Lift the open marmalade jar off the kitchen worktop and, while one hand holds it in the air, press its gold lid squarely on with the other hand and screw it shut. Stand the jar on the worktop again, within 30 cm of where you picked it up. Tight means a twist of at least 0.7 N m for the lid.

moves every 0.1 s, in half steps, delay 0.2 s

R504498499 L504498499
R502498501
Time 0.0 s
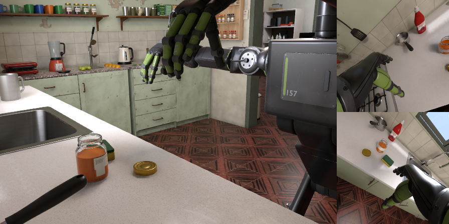C515 R497535486499600500421499439096t515488623i521606624m504606625r487607622l472604602e526523567 L512513373500600500579500561096t515512623i521394624m504394625r487393622l472396602e597498363

R500498500498500499500
R496500499497500497500
R492502498495498497500
R488504497493496494500
R485506494491496494500e492526492
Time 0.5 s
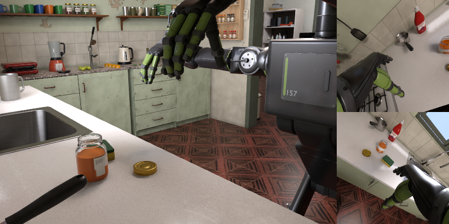C515 R496535486501600498421499439096t515488623i521606624m504606625r487607622l472604602e525525567 L512513373500600500579500561096t515512623i521394624m504394625r487393622l472396602e597498363

R482508489489496493500e487536486
R479508484488492491500e482542481
R477512477486490490500e483542479
R477512469486488490500e479538472
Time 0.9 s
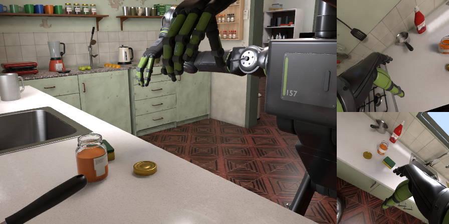C515 R492537484507599491423499436096t515488623i521606624m504606625r487607622l472604602e523532565 L512513373500600500579500561096t515512623i521394624m504394625r487393622l472396602e597498363

R478514459488484491500e472540464
R480512449488480493500e468536456
R481512439489478495500e466532449
R486508430491478495500e464524443
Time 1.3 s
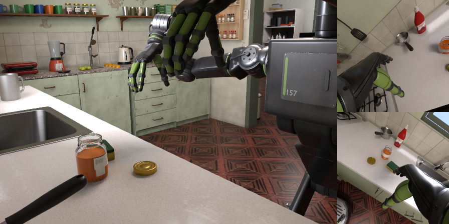C515 R486540476516597483431499428096t515488623i521606624m504606625r487607622l472604602e517540557 L512513373500600500579500561096t515512623i521394624m504394625r487393622l472396602e597499363

R490506423492476498500e461514436
R494502415494472500500e462504434
R499498413497472503500e463494430
R503492412500474508500e465480431
